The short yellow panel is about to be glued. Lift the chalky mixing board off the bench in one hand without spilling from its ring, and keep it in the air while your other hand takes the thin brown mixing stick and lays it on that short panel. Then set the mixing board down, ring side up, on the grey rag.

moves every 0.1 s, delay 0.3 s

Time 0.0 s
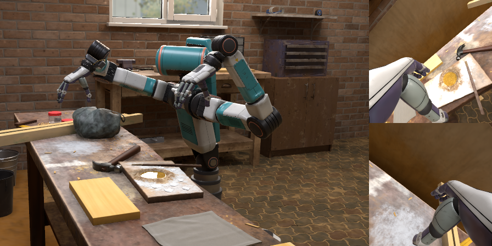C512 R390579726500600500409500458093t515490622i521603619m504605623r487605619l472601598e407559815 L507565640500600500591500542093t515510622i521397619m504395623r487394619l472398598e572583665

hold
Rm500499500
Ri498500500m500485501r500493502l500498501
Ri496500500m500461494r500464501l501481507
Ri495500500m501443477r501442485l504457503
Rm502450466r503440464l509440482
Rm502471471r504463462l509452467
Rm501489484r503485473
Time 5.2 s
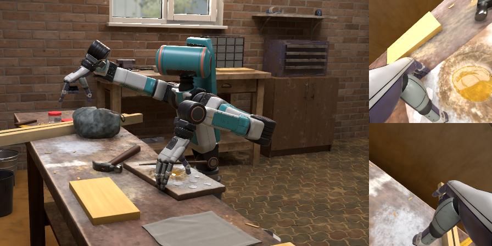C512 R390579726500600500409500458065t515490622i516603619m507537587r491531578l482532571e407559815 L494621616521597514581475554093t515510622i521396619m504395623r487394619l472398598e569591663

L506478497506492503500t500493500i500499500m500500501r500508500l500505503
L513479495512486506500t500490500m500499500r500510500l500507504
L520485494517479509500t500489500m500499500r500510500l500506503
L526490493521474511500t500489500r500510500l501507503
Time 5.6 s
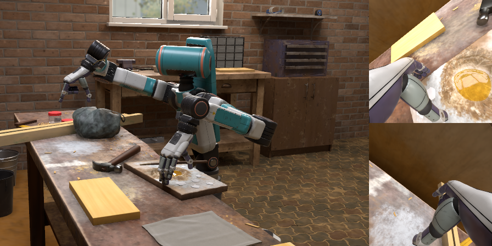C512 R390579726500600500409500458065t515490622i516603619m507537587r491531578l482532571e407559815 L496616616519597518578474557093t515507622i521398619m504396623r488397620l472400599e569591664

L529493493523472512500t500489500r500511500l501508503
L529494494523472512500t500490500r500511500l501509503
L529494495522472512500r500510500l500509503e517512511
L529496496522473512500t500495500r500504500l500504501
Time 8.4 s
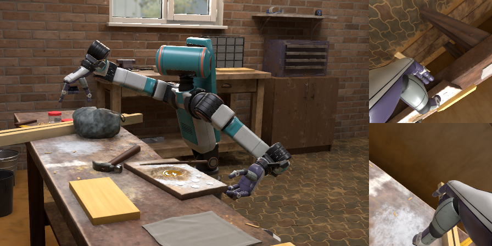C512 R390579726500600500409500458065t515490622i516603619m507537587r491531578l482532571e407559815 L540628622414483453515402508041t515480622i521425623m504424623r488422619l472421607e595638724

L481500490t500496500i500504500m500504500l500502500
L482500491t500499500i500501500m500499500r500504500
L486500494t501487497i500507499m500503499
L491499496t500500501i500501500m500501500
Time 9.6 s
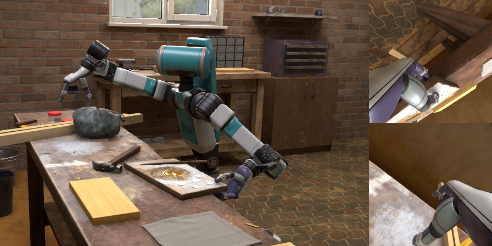C512 R390579726500600500409500458065t515490622i516603619m507537587r491531578l482532571e407559815 L528628615413483453515402508026t515472621i521431623m504431623r488430619l472429608e593637715

Lt500498500i500501500m500499500r500503500l500502500
Lt502480494i499511498m500504498r500503499
Lt505465484i499520495m500509496r500506498
Lt506461476i499524492m500513494r500507498
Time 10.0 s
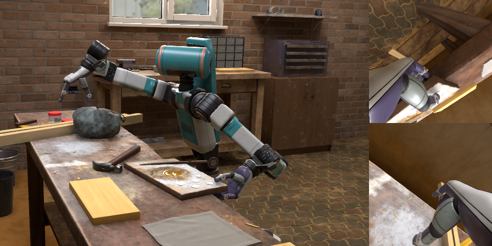C512 R390579726500600500409500458065t515490622i516603619m507537587r491531578l482532571e407559815 L528628615413483453515401508026t515474622i521430623m504435623r488436620l472437608e593637715

Lt506464478i500521493r501508497
Lt506463478i500522493m501514495l500502500
hold
Li498522492r500507498
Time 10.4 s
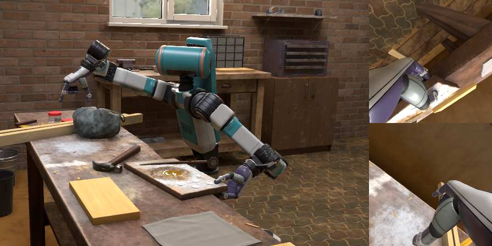C512 R390579726500600500409500458065t515490622i516603619m507537587r491531578l482532571e407559815 L528627615413483453515401508015t515466620i520436622m504436622r487436620l472436608e593637714

Lt505463477m500514494
hold
hold
hold
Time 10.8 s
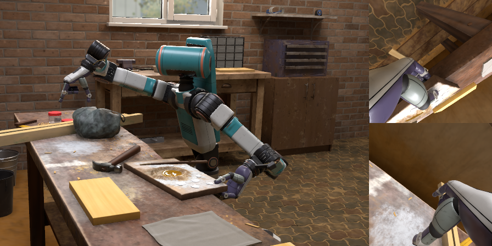C512 R390579726500600500409500458065t515490622i516603619m507537587r491531578l482532571e407559815 L528628615413483453515401508015t516466621i522437622m504436623r488437619l472438608e593637715

hold
Le489512499
Le479522497
Le475524496
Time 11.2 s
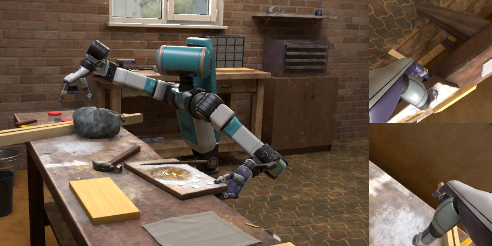C512 R390579726500600500409500458065t515490622i516603619m507537587r491531578l482532571e407559815 L528628615413483453515401508015t515466621i521437622m504436623r487437619l472438608e593637715

Le474522495
Le473520495
Le472519494
R502500499500499501500t500503500i499498501 Le475515494
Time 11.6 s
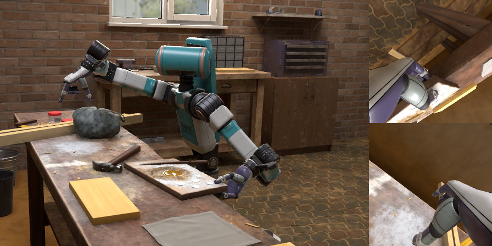C512 R390579726500600500409500458065t515490622i516603619m507537587r491531578l482532571e407559815 L528628615413483453515401508015t515466621i521437622m504436623r487436619l472438608e586644713

R507500496501497502500t500507500i499495502 L500499500502500502500
R514499492501494503500t500509500i500492502 L500498501503500504500
R523500487502490505500t500510500i500490503 L500498501505500506500l501502500
R530501483503487507500t500511500i500491502 L500496501507500508500
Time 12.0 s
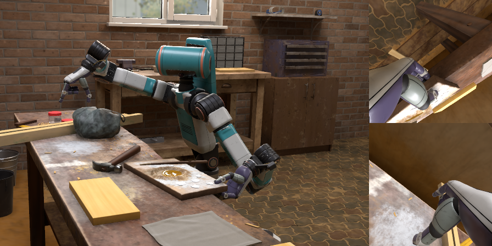C512 R391579726499600500410499457063t515492622i515602619m507537587r491531578l482532571e407559815 L528628615413483453515401508015t515466621i521437622m504436623r487436619l472438608e575652710

R534500480503486508500t500511500i500493502 L500495500508500510500
R534500480503485509500t500510500i500492501 L499494500508500511500
R534501480503484509500t500508500i500491501 L499491500508500510500t509461476i499519493l500503500
R534501480503484508500t500506500i500490501e506493485 L499487501507499508500t510460475i499516494
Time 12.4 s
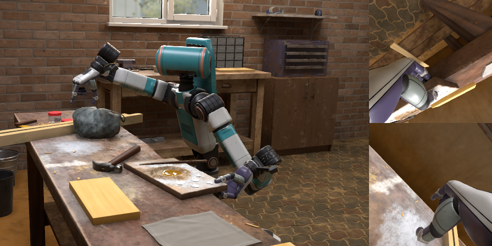C512 R401579720490599503418493443044t515505622i515591622m507537587r491531578l482532571e408558812 L528627615415479452524403501015t513467621i521438622m504436623r487435620l472436608e573653710

R534501480503485508500t500505500i500489500e508490484 L498481501506499507500
R535501481503485508500t500504500i500490500e508492483 L496476501505498506500t513458474i499513495m501513495r501510497l498506499
R535501481503485508500t500505500 L493475500503497505500
R534500481503485508500t500506500i500496500 L489476501503496504500t517457474i500510497m500512496r500511497l497509499
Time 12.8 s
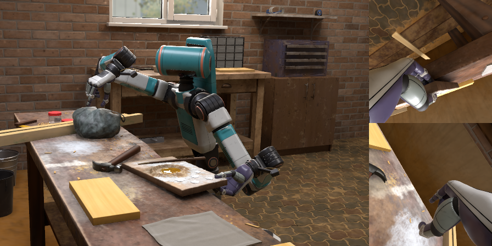C512 R416580712476597503435486426029t515514622i515580623m507537587r491531578l482532571e411556805 L528623615418474450534406493016t509469621i521441621m504436622r488433620l473433608e572653708

R534501481503485508500t500507500 L483479501503494505500r500511497l496508500
R534502481503484508500t501504499i501489499m500499499r500500499l501500499 L477484502503492505500t518457473m500512495r500511497l495507500
R534501481503484509500t500499500i500499500m500500499l501500500 L471489502503491505500
R533500481502485508500t500501500e514490482 L468492502502490504500t518457473m500513495l495509499e481509499
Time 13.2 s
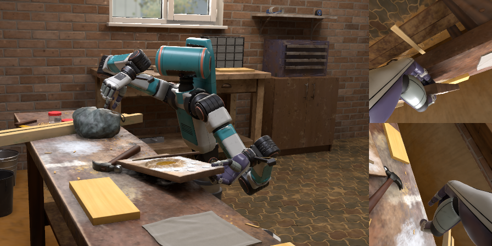C512 R431580704464593500455482412018t515521622i515571623m507537587r491531578l482532571e415553797 L524614615420473446536407493016t508470621i521442621m504436623r489431620l474429608e573651704

R531501483502486507500i499505500e517482486 L469493502502491504500e457517495
R530501484502487507500e520476490 L471493502502491504500t519456472r499510497l493508500e427524492
R531501483503486508500e523474489 L472493502502492504500e416521492
R532501482503485508500t500501500e527473489 L474493501502493504500e426512496
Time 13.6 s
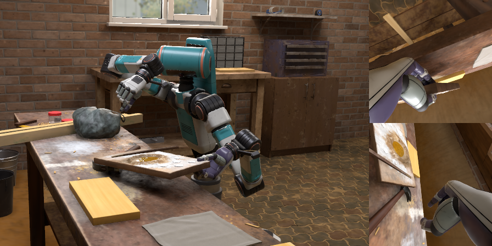C512 R445581696453588493479482404015t515523622i516569623m507536586r491531578l482532570e421550789 L512610614429473435537407498016t508470621i521442621m505436622r489431620l473430608e568653703

R532503482503485508500e529473489 L481494501502494505500t520456471i499511496r499509498e448505499
R531505482503485508500e526482487 L487495501502496505500e468503501
R529509481503485508500e517495484 L494496501l493508499e482501501
R525512481502484508500e511504483 Le491500501
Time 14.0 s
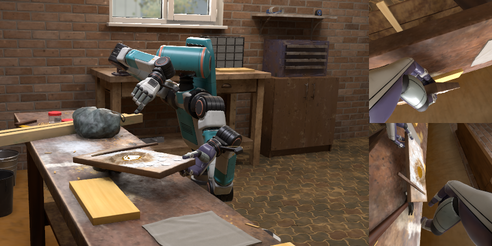C512 R459582688444582486502484401014t515525622i515570623m507537586r491531578l482532570e431539784 L501608614437473427537407502016t509470621i521442621m504436622r488431619l473430608e539660698

R523515481502484508500
R522516482503485508500e506514481 L500498501501500505500t519456471l493505500
R521516482503485508500e505515482 L500498500501500506500
R519515483502486508500
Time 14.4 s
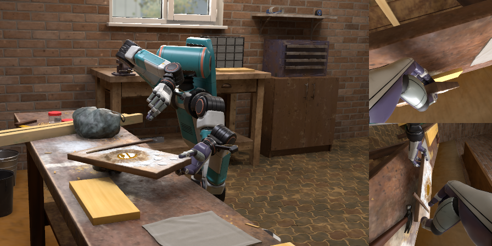C512 R471586680438575475527490404013t515525622i515570623m507537586r491531578l482532570e440535778 L498608614439473426537407503016t511470622i521441621m504436622r487432619l472432608e531661698

R515511487502489506500
R510507492501493503500 Ll494507499
R505503497500497501500
R502500500500499501500
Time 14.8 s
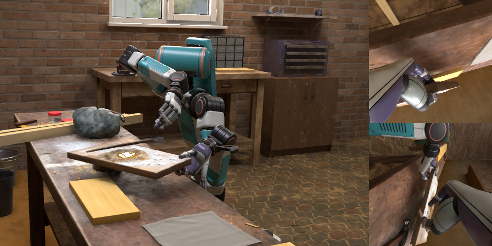C512 R480593672436568465547498412013t515525622i515570623m507537586r491531578l482532570e444540770 L498608613439472426539408503017t512470622i521441621m504436622r487431619l471431608e531661698

Ll494505500
R500499501
hold
Lr500508498l493507499
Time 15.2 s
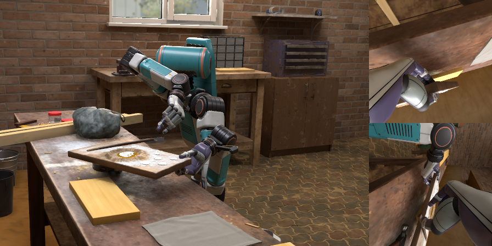C512 R482594671436567462551500414013t515525622i515570623m507537586r491531578l482532570e446541768 L498608613439472426539408503017t512470622i521441621m504436622r487432619l471432608e531661698

L500497501
R501498502 L500496502
Ll494505499
hold
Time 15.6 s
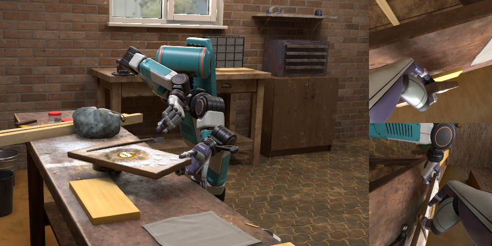C512 R482594671436567462551500414013t515525622i515570623m507537586r491531578l482532570e446541768 L498608613439472426539408503017t512470622i521441621m504436622r487432619l471432608e531661698

L501497500
hold
hold
hold
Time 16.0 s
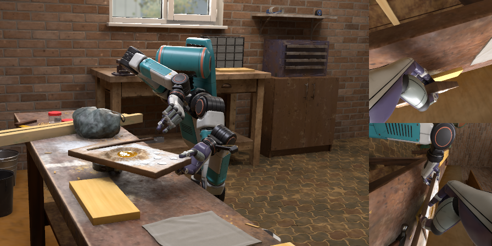C512 R482594671436567462551500414013t515525622i515570623m507537586r491531578l482532570e446541769 L498608614439472426539408503017t513470622i521441621m504436622r487432619l471432608e531661698

hold
hold
L500498500502500505500
hold
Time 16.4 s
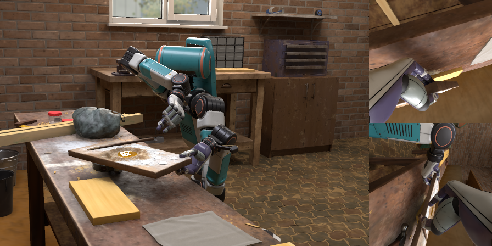C512 R482594671436567462551500414013t515525622i515570623m507537586r491531578l482532570e446541769 L499607614439472426539408503017t513470622i521441621m504436622r487432619l471432608e531661698

Lt517456470i499511496l495504500
L500497501
hold
hold
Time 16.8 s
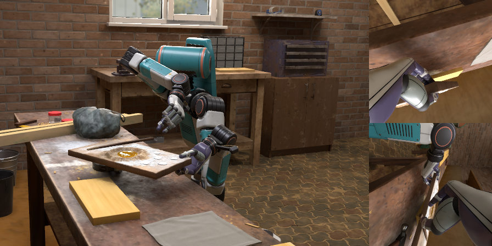C512 R482594671436567462551500414013t515525622i515570623m507537586r491531578l482532570e446541769 L498608614439472426539408503017t513470622i521441621m504436622r487432619l471432608e531661698

hold
hold
hold
hold
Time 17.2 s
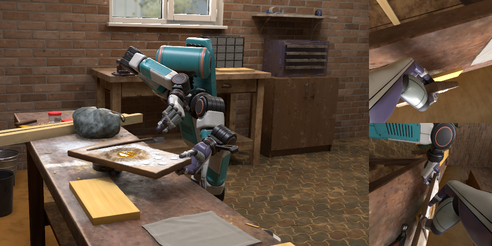C512 R482594671436567462551500414013t515525622i515570623m507537586r491531578l482532570e446541769 L498608614439472426539408503017t513470621i520440621m504435623r487431619l471431608e531661698

Lr500508498l495506500
hold
R498500500t500502500i500499500
R494502498500499500500 Ll495508499
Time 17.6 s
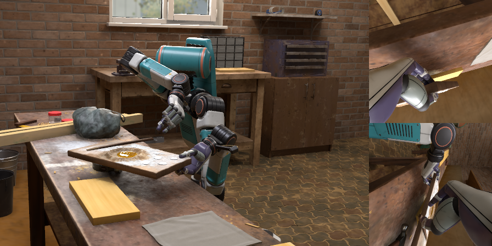C512 R482594671436567462551500414013t515525622i515570623m507537586r491531578l482532570e446541769 L498608614439472426539408503017t513470621i520440621m504435623r487431619l471431608e531661698

R488505496500498500500
R482507494500498500500e485517500
R481509493500498500500t499501500i500498500e483522499 Ll496506499
R483511493e485522499
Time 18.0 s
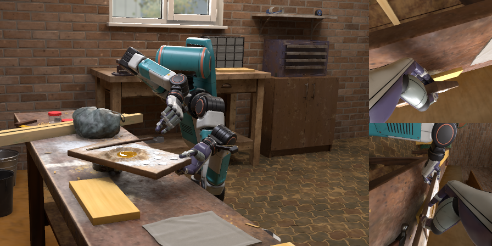C512 R480595670436567462552500414011t516526622i515569623m507537586r491531578l482532570e445542769 L498608614439472426539408503017t513470621i520440621m504435622r487431619l471432608e531661698

R488509495e490518498
R493506497t500501500e493516497
R497503499e495512498
hold
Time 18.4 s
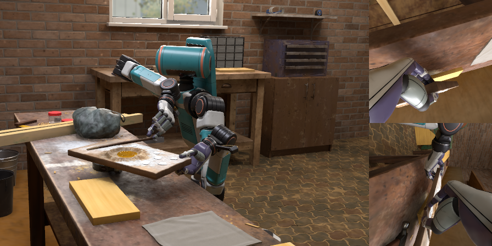C512 R473599666437567461553500415010t515527622i515567623m507537586r491531578l482532570e439550768 L498608614439472426539408503017t513470621i520440621m504435622r487431619l471432608e530661698

hold
Rt500502500i500497500
Rt500505500i501494499
Rt500505500
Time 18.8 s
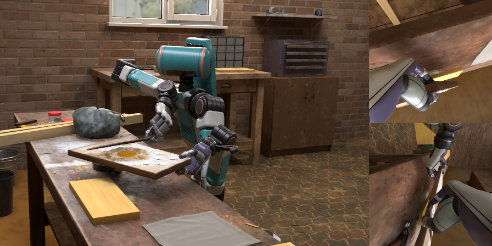C512 R471601665437567461553500415009t515528622i515567623m507537586r491531578l482532570e436555767 L498608614439472426539408503017t513470621i520440621m504435622r487431619l471432608e530661698

Rt500505500
Rt500505500i500502500
Rt500504500
Rt500504500i499503501
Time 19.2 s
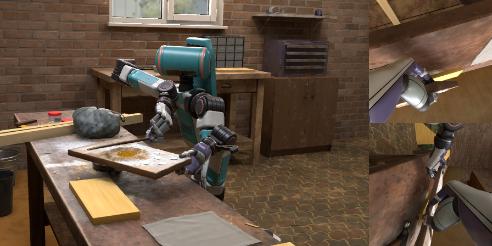C512 R471601666437567461553500415002t515532622i516562622m507537586r491531578l482532570e436555767 L498607614439472426539408503017t513470621i520440621m504435622r487431619l471432608e530661698

Rt500505500i499503501
Rt500505500i500501500 Lt517456470i500511497l497506500
Rt500505500i501497500
Rt500505500
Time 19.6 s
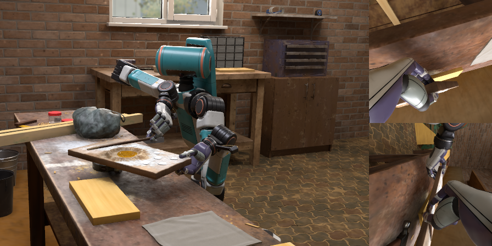C512 R471601666437567461553500415000t515537622i515565622m507537586r491531578l482532570e436555767 L498608614439472426539408503017t513470621i520440621m504435622r487431619l471432608e530661698

Rt500502499i500502500
Rt502519490i502486496m500498498r500499498l501500499
Rt505534479i505468488m500498496r500499496l501499497
Rt507541470i508457478m500498496l502499496
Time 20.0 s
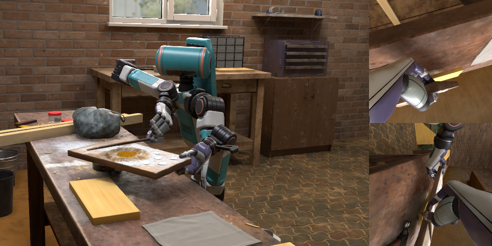C512 R471601666437567461553500415000t515539623i516565623m506537587r491531578l482532570e436555767 L498608614439472426539408503017t513470621i521440622m504435623r487431619l472431608e530661698

Rt506539471m500498496r500499496l502499496
Rt506538472m500498496r500499496l502500496
Rm500498496r500499496l501499496
Rm500498496r500499496l501499496
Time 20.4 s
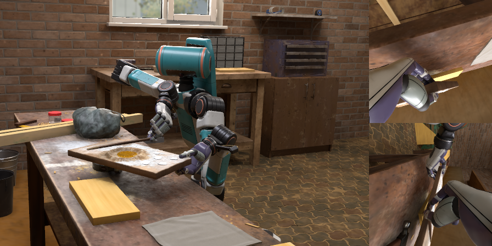C512 R471601666437567461553500415000t516543621i516563622m506537585r492530575l483531567e436555767 L498608614439472426539408503017t513470621i521440622m504435623r487431619l472431608e530661698

R500498501m500498496r500499496l501500496
R500496501t506537473m500498496r500499496
R500493500m501499496r500499496 L501497500
R500488500m501499496r500500496l500500498 L504497497501499505500e494499500
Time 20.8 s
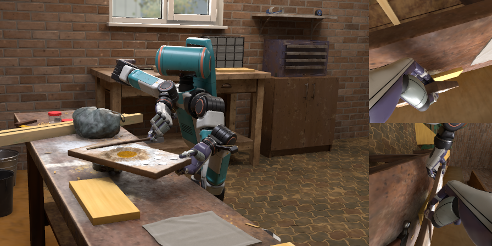C512 R471601666437567461553500415000t516544621i516564622m506536583r492529571l483530561e436555767 L498608614439472426539408503017t513470621i521440622m504435623r487431619l472431608e530661698

R499485500499499500500 L507498494501497505500e489499500
R496485499499497500500i508458478m500499496r500500496l500501499 L512498489501495504500e482497497
R492488496499495501500 L516498483501494504500e477495494
R488492493499493501500t506537474m500499496 L522498477501492505500e478492491
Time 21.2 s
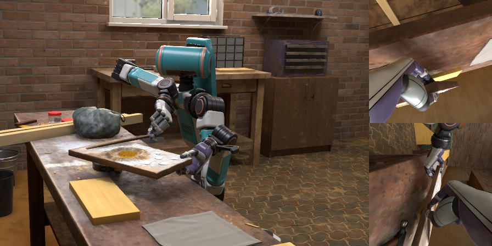C512 R471597665437567460554500416000t516544621i516564622m507536580r492528567l483530558e437554768 L500607613440472425539408503017t513470621i521440622m504435623r487431619l472431608e530661697

R485496492499491501500m500499496r500501498 L527498472500490505500e478490489
R482498491498490501500 L530499469500489504500e481489487
R482498490498489501500m500499497 L532499466501488504500e481486484
R482499490499489502500 L533498466501487505500e483485483
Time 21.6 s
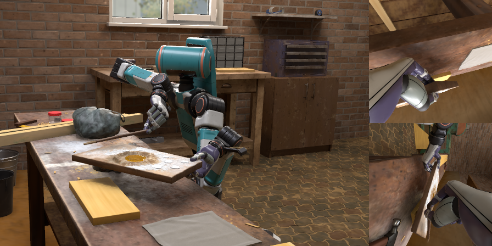C512 R467593662440566454561499421000t516544621i516564622m506535576r492528565l483531557e434553770 L508608605448471420539408508017t513469621i521440622m504435623r487431619l472431608e524659695

R482499490499489502500t507537474m500499497 L533498466500487505500e483483483
R482499490498490501500 L533498466500487505500e485482482
R482498490498490501500 L532499466500488505500e493484483
R482499491498489501500m500499498 L531500467500489504500e502487485
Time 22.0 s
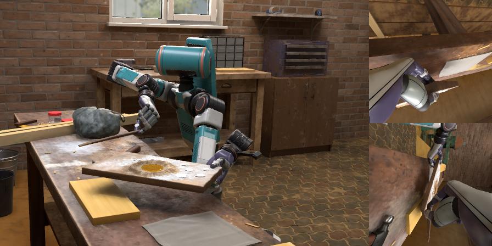C512 R460593657447564444573500431000t516544621i516564622m507534573r492529564l483531557e430556772 L524608590463471412537408515017t513469621i521440622m504435623r487431619l472431608e518653688

R482498490498489501500 L531501468500489504500e506488486
R482500490498490502500 L531502468499489505500e507488487
R485502490498490502500 L530502468499490505500e507488487
R488507491498491502500e502521492 L529502471499491504500e507487487
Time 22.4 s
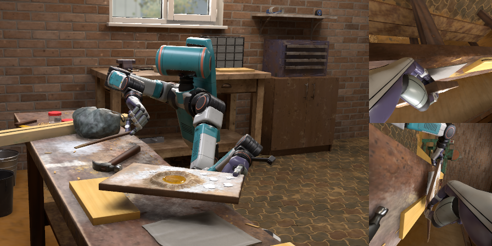C512 R452593651457562434583499444000t516544621i516564622m507533571r492529564l483531557e427562772 L539610576478471407534408521017t513469621i521440622m504435623r487431619l472431608e518647680

R490513491499493501500e504516491 L526502474499492504500e507487488
R495518491499494501500e505518490 L522501478498493505500e506489490
R498523491499495501500e506522490 L518500482498494505500e504491492
R498525492499495501500e507523490 L512498488499496504500e503493494
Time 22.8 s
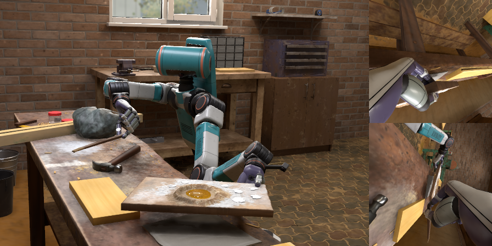C512 R446595646465559428590499456000t516544621i516564622m507533571r492529564l483531557e427572769 L553613563492470405531408526017t513470621i521440622m504435623r487431619l472431608e523642675

R499524492499495501500e508519491 L508497493499498504500e501494497
R499522493499496501500e509515491 L505496497e499497499
R500519493499496501500e509514491 L502496499e498499500
R500514495e508511493 L500496500497500504500e497501501
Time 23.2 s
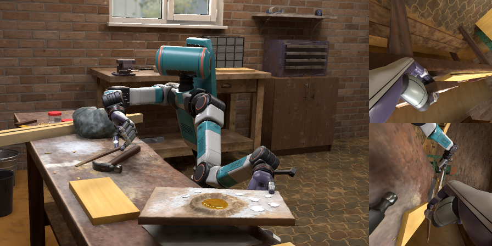C512 R445606641471559424593499463000t516544621i516564622m507533571r492529564l483531557e430581765 L560614556499471404529408528017t513469621i521440622m504435623r487431619l472431608e526638671

R500509497t506536475i508457477 Le497501501
R500503500500499500500 L501496501497500504500
Lr500507499l496507499
L501496501497500505500
